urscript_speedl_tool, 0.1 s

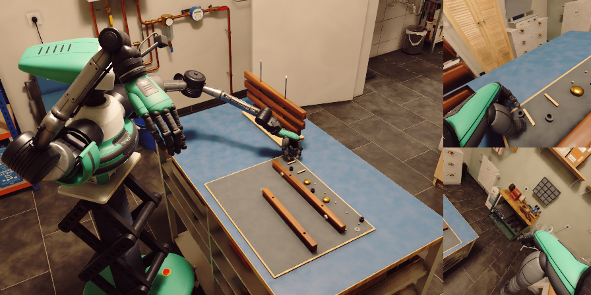R -150 502 753, 0 100 0, 70 0 -72, 96, tips 15 -12 123, 21 106 124, 4 106 125, -13 107 122, -28 104 102. L 256 1070 1398, 10 93 -36, -97 0 -26, 14, tips 15 -26 125, 15 -66 125, 6 -43 75, -10 -41 66, -22 -39 60. Base. Camera 1096, -3 58 81, 100 5 0

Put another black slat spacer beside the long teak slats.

speedl(in_tool([0.000, 0.000, 0.000, 0.00, 0.00, 0.00]), a=5) # right
rq_move(0) # right
set_thumb([0.000, 0.000, 0.000]) # right
set_index([0.000, 0.000, 0.000]) # right
set_middle([0.000, 0.000, 0.000]) # right
set_ring([0.000, 0.000, 0.000]) # right
set_little([0.000, 0.000, 0.000]) # right
speedl(in_tool([0.000, 0.000, 0.000, 0.00, 0.00, 0.00]), a=5) # left
rq_move(219) # left
set_thumb([0.000, 0.000, 0.000]) # left
set_index([0.000, 0.000, 0.000]) # left
set_middle([0.000, 0.000, 0.000]) # left
set_ring([0.000, 0.000, 0.000]) # left
set_little([0.000, 0.000, 0.000]) # left
set_base([0.000, 0.000, 0.00])
